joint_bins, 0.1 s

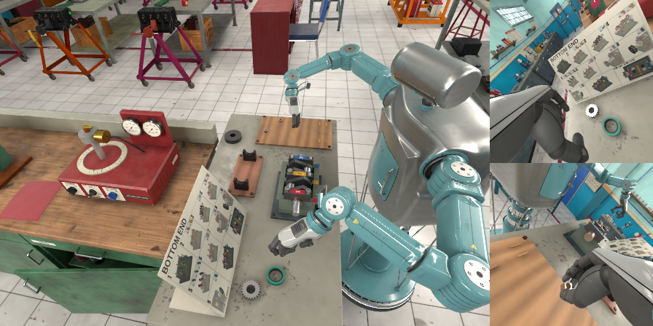R joints 112 71 -115 91 131 -70 -84, 441 -357 88, 0 -1 -100, -3 100 -1, 11, tips 15 33 124, 24 59 126, 6 59 125. L joints 103 74 -82 114 66 -82 58, 508 384 203, 0 0 -100, -95 -31 0, 31, tips 16 -15 108, 16 -79 109, 6 -44 74. Torso joints 288. Base. Camera 561 781 938, 9 -71 -70, -100 -6 -7

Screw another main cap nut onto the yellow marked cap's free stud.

137 118 123 135 133 128 127 0 128 129 128 128 128 128 128 128 128 128 128 128 128 128 128 128 82 128 128 128 128 128 128 128 128 128 127 128 128 128
